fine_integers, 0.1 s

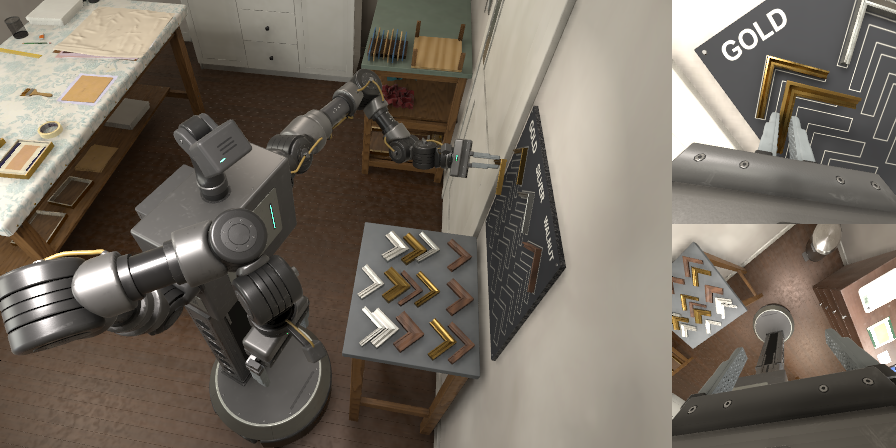R 394 -233 1476, 0 0 -100, 0 -100 0, 110. L 562 590 1307, 97 15 18, 23 -67 -71, 15. Base. Camera 622 -438 2198, -31 53 -79, 87 49 -1
39353,-23309,147569,31412,4,-10,11000,56164,58975,130687,-15675,5293,-17671,1479,0,0,0

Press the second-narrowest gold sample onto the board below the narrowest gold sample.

39319,-23337,147576,31416,4,-2,11000,57426,59417,130768,-15673,5293,-17673,1379,-2,1,1
